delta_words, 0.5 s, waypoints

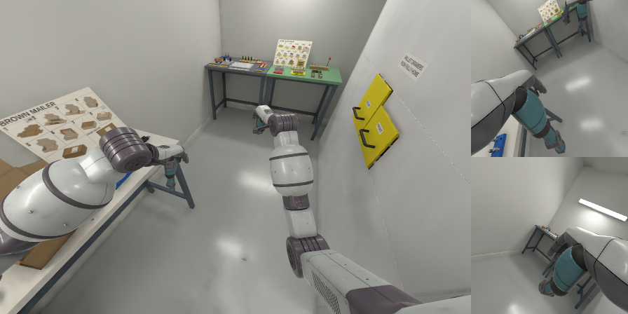R 113 459 701, -13 86 50, -13 -51 85, 67, tips 22 14 153, 30 101 155, 6 102 155. L -216 472 383, 1 100 0, -15 0 -99, 85, tips 21 14 152, 22 -130 153, 8 -55 93. Base. Head -7 45. Camera 1481, 0 71 71, 100 0 0

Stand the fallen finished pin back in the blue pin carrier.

R right 0 open 1t500500500i500500500m500500500 L right 0 tipaway 0t500500500i500500500m500500500 B491536333
